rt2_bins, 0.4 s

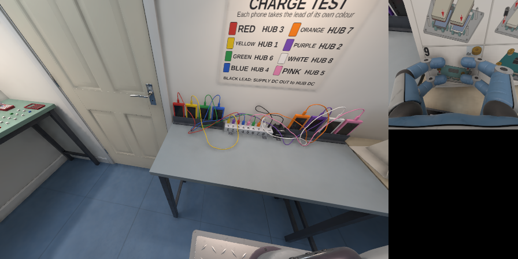R 728 -669 897, 86 11 -50, 13 -99 1, 25, tips 19 -21 130, 18 21 130, -18 21 130, -18 -21 130. Base. Head 9 42. Camera 281 203 1415, 73 11 -67, 15 -99 0

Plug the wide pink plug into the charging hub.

0 150 133 129 128 128 114 203 128 128 128 128 128 128 128 128 128 128 128 128 128 128 128 128 128
